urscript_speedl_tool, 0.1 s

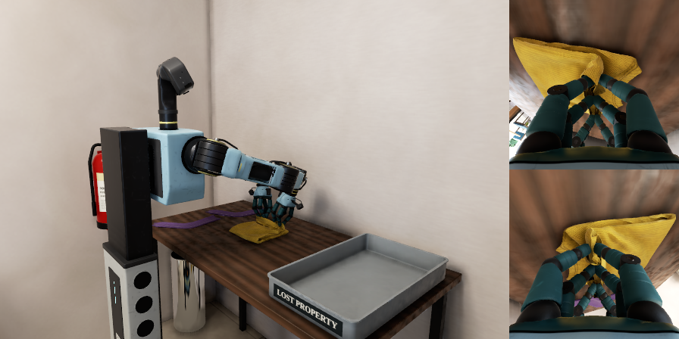R 106 505 1455, -34 94 5, -74 -23 -62, 0, tips 18 -11 131, 19 6 133, -19 6 132, -19 -4 132. L 37 505 1533, 0 94 -35, 75 23 62, 0, tips 18 12 131, 19 -4 131, -19 -6 132, -19 4 132. Base. Camera 562, 0 18 98, 100 0 0

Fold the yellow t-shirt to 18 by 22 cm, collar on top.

speedl(in_tool([-0.006, 0.007, -0.002, 0.04, 0.01, -0.01]), a=5) # right
rq_move(255) # right
set_thumb([0.000, 0.000, 0.000]) # right
set_index([0.000, 0.000, 0.000]) # right
set_middle([0.000, 0.000, 0.000]) # right
set_ring([0.000, 0.000, 0.000]) # right
speedl(in_tool([0.000, 0.000, 0.000, 0.00, 0.00, 0.00]), a=5) # left
rq_move(255) # left
set_thumb([0.000, 0.000, 0.000]) # left
set_index([0.000, 0.000, 0.000]) # left
set_middle([0.000, 0.000, 0.000]) # left
set_ring([0.000, 0.000, 0.000]) # left
set_base([0.000, 0.000, 0.00])
